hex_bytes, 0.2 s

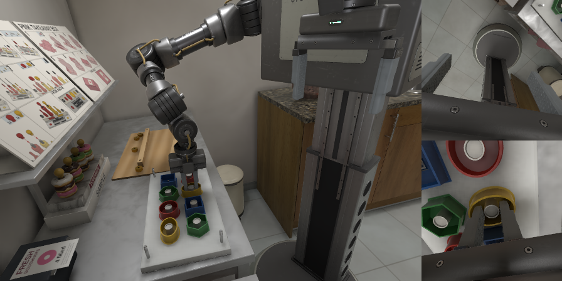R -103 453 603, 0 100 0, 98 0 17, 24. L 184 111 350, 0 100 0, -61 0 79, 110. Base. Camera 506, -4 44 90, 100 8 0

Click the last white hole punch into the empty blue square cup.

80E7FD719800800800C8C800800800800800800000800800800
